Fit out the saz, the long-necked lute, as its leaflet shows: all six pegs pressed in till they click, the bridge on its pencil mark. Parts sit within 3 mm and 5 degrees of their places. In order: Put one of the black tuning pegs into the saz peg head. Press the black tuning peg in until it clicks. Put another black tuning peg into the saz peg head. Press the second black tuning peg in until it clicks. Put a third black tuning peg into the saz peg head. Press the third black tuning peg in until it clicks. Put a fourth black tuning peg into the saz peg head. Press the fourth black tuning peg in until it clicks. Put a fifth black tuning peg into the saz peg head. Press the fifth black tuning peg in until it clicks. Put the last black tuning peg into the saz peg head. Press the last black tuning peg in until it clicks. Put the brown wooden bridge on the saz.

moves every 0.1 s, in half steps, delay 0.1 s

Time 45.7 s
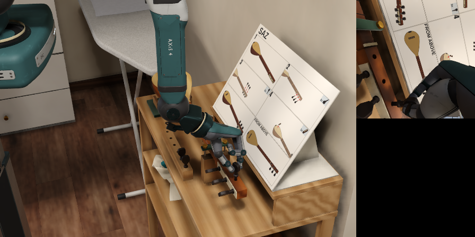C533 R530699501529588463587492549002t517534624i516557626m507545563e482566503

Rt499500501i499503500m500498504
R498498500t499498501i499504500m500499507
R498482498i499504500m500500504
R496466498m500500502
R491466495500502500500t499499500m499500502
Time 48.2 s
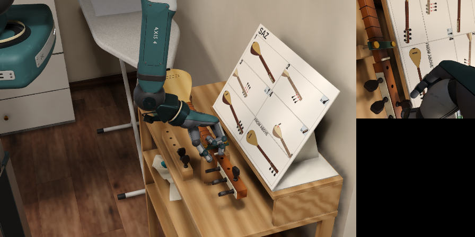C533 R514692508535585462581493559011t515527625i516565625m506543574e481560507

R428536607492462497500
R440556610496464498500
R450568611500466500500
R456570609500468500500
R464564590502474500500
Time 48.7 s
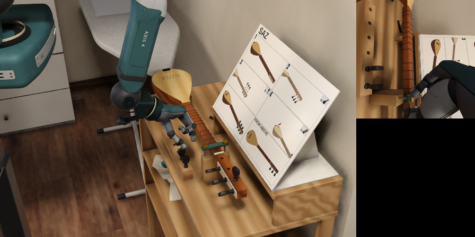C533 R499703535547583470558496581012t515527624i515566625m506543574e479571529

R472556569502482500500
R484550542502488502500
R492548521
R497546508
R496542504
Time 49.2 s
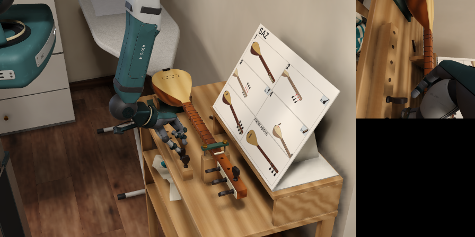C533 R494715547551583476548496588012t515528624i515566625m506543574e475585541

R498528502
hold
hold
hold
Rt500506500i500496500
hold
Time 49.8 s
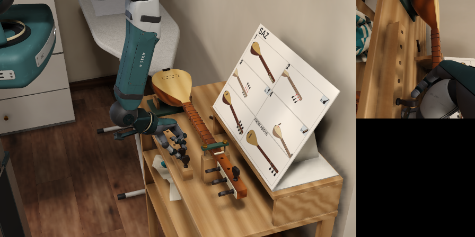C533 R494721548550583477548495588012t515528624i515566625m506543574e474591541

Rt500505500i500496500
Rt500505500i500496500
Rt500505500i500496500
Rt500505500i501496500
Rt500505500i501495500
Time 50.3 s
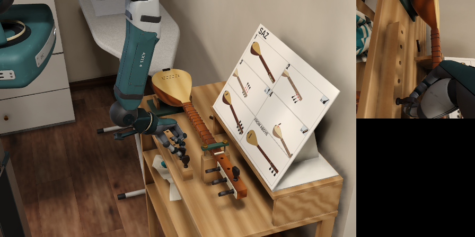C533 R494721548550583477548495588000t515536625i516560625m506543574e474591541

Rt500501500i500499500
Rt501506498i501494498m500500499
Rt502512495i502488495m500500497
Rt501516493i502486494
Rt501515494m500500497
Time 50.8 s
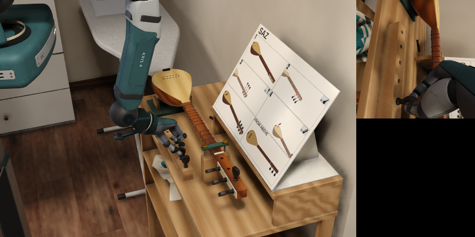C533 R494721548550583477548495588000t516539624i516558625m506543572e474591541

R500490500i502486495m500500497
R500470500m500500497
R500452500m500500497
R500440498
R502424496m500500497
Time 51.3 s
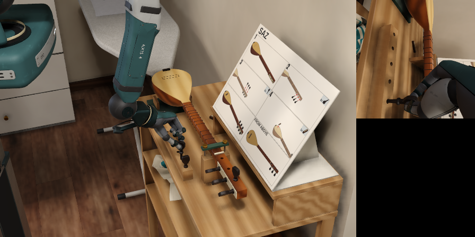C533 R494714548550583477548495588000t516539624i516558625m507544567e474585542

R503406492500502500500
R509394485500504500500m500500497
R518390476500508500500
R536408456500514498500
R564444432502524498500m500501499
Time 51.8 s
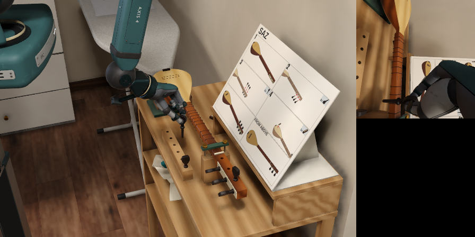C533 R496688544550583475551495586000t516539624i516558625m507544564e473560539

R582478412502530498500
R592494405502532500500
R588500405502528498500
R584502410502526498500
R569512423500520498500
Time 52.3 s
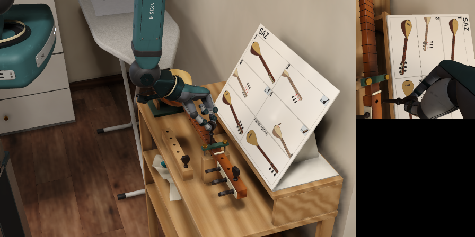C533 R515683525544583466569493572000t516539624i516558625m507545563e477551520

R549526445500514498500
R527538467500508498500
R513544485
R504536496
R500520500500500500500
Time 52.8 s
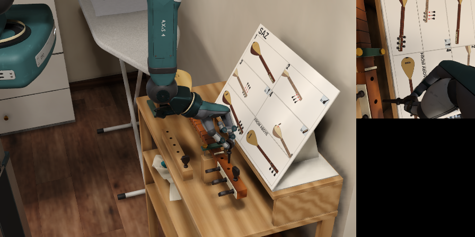C533 R526690512541583461577492563000t516539624i516558625m507545563e480558512

hold
R500502500
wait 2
R500504498
R500508496
R500512498
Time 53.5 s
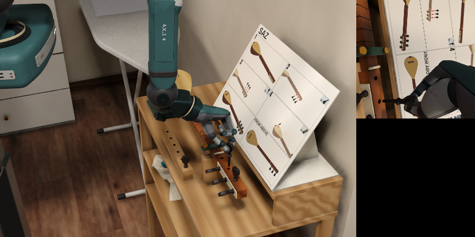C533 R526692512540583461577492563000t516539624i516558625m507545563e481561511

R500514500
R498514500
R498514500
R500510500
hold
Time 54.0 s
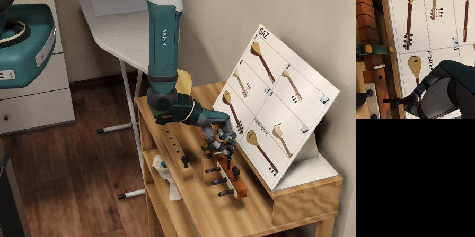C533 R526695512540583461577492563000t516539624i516558625m507545563e481563511

hold
hold
R498506498t501517494i503482493
R498512498t502525488i505474487
R498516498t503527488i506473487
R500518500i505473486
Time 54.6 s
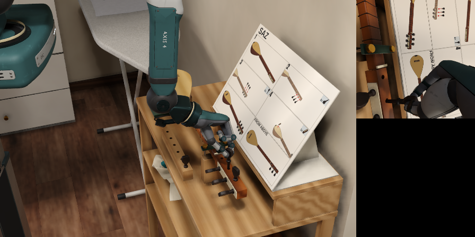C533 R525696512540583461577492563000t515540624i516557625m507545563e482565511

R500518500
R498520498t502520492i504479491
R500516498t501507498i501492498
Rt500499500i500501500
Rt501497500i500503500
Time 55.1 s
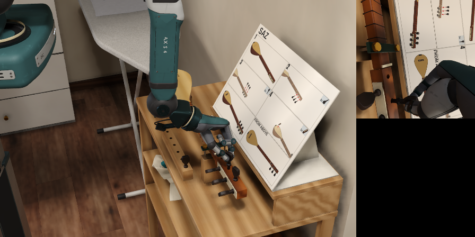C533 R526699512541583461577492563000t515539624i516558625m507545563e482568511

Rt501497500
hold
hold
Rt500497500i500499500m500500502
R500498500t500495500i500502500m500497504
R500482502i499502500m500499507
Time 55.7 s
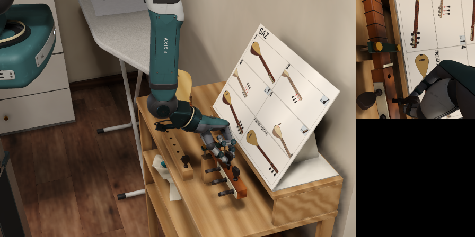C533 R525699512540583461577492563003t515535624i516561625m507544564e482568511

R500464502m500500504
R496462496t500498500m500500503
R489474491500502500500m500500502
R487488487
R487498487500502500500m499500502
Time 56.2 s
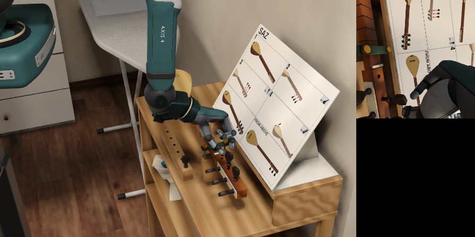C533 R524692511540583461578492563007t515531624i515563625m507543570e481561511

R491508493500502500500m499500502
R496516496m500500502
R500520498m500500502
R498522498m500501502
R496524498
